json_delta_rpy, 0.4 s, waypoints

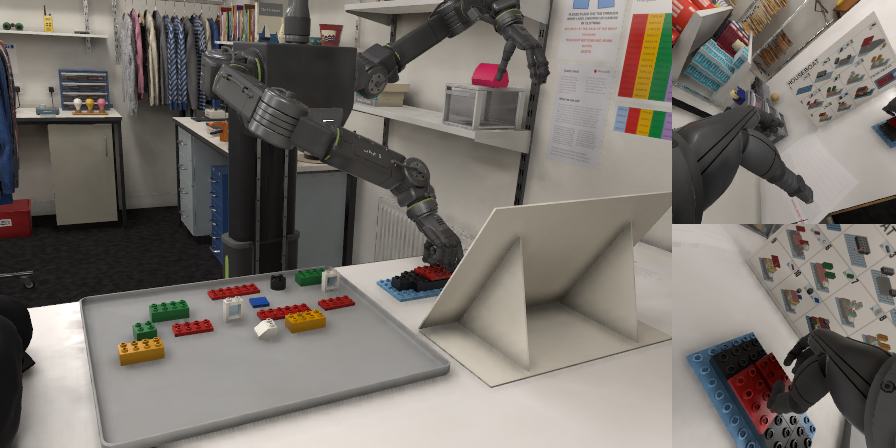R 572 39 42, -1 -1 -100, 98 18 -1, 14, tips 14 20 90, 14 56 91, 5 36 62, -8 34 55, -18 33 50. L 499 300 423, 0 0 -100, -100 0 0, 81, tips 13 10 103, 18 -89 104, 3 -89 105, -11 -90 102, -24 -88 86. Base. Camera 1326 -808 471, -76 58 -29, 59 81 5

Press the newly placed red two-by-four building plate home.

{"right": {"position": {"x": 0.0, "y": -1.8, "z": 0.6}, "rotation": {"roll": 0.5, "pitch": 0.2, "yaw": 45.1}, "grip": 0.13, "thumb": {"thumb_x": 0.0, "thumb_y": 2.6, "thumb_z": 0.0}, "index": {"index_x": 0.1, "index_y": -0.5, "index_z": 1.0}, "middle": {"middle_x": 0.0, "middle_y": 0.0, "middle_z": 0.1}, "ring": {"ring_x": 0.0, "ring_y": 0.1, "ring_z": 0.0}, "little": {"little_x": 0.2, "little_y": -0.1, "little_z": 0.0}}, "left": {"position": {"x": -0.5, "y": -0.3, "z": 0.6}, "rotation": {"roll": 0.1, "pitch": 0.0, "yaw": 0.0}}, "base": {"forward": 0.0, "left": 0.1, "turn_left": 0.0}}
